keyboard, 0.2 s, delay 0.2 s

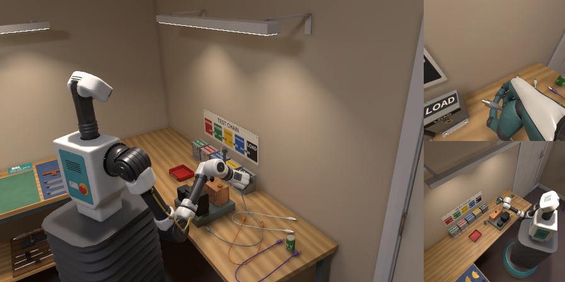R 96 855 1375, 10 78 62, 96 8 -25, 2, tips 18 34 106, 18 57 107, 6 45 63, -11 43 56, -22 42 51. Base. Camera 997, -3 41 91, 100 6 0

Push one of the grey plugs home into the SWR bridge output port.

> a12 r2 w26 i3 e4 j6 x2
